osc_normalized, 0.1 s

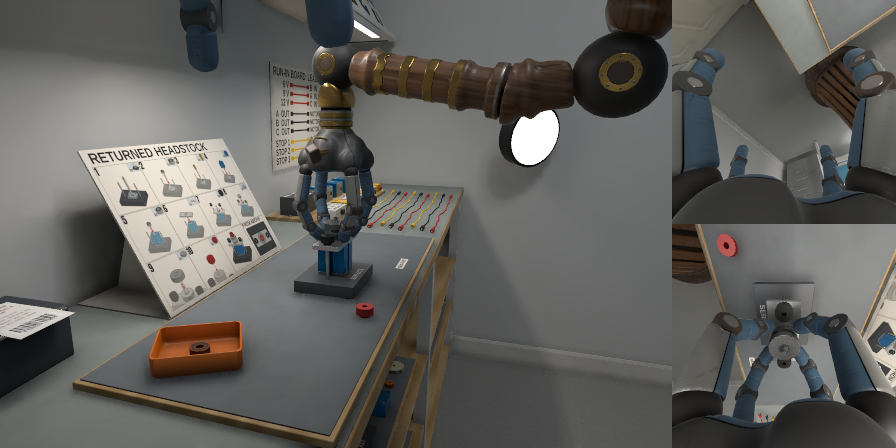R 532 -386 119, 0 1 -100, 57 -82 0, 45, tips 0 -32 179, 32 0 179, 0 33 178, -32 0 179. L 559 205 368, 0 0 -100, 0 -100 0, 195, tips 0 110 179, 110 0 179, 0 -110 179, -110 0 179. Base. Camera 412 435 322, 14 -96 -23, -99 -15 0

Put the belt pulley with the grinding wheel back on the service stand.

[0.000, 0.000, 0.000, 0.000, 0.000, 0.000, 0.43, 0.000, -0.007, 0.000, 0.007, 0.000, -0.001, 0.000, 0.000, 0.000, 0.000, 0.000, 0.000, 0.000, 0.000, 0.000, 0.000, 0.000, 0.000, -1.00, 0.000, 0.000, 0.000, 0.000, 0.000, 0.000, 0.000, 0.000, 0.000, 0.000, 0.000, 0.000, 0.000, 0.000, 0.000]
